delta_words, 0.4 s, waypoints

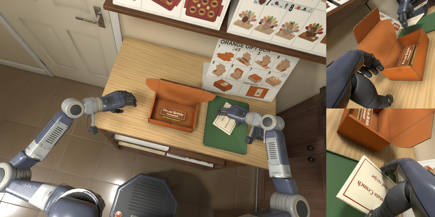R 416 884 290, 10 99 13, -81 0 58, 96, tips 15 -7 124, 24 103 125, 6 103 125, -10 42 56, -22 41 51. L -85 813 305, 39 91 17, -84 42 -35, 53, tips 15 -13 125, 21 -81 125, 4 -81 125, -13 -81 122, -28 -84 109. Base. Camera 1876, 9 93 35, 100 -9 0

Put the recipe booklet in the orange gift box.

R left 102 up 27 near 15 cw 26 close 15t501516503i500492502m500494501r500500500l501499501 L right 0 open 1t500499500m500501499r500500500l500501500 B500500500
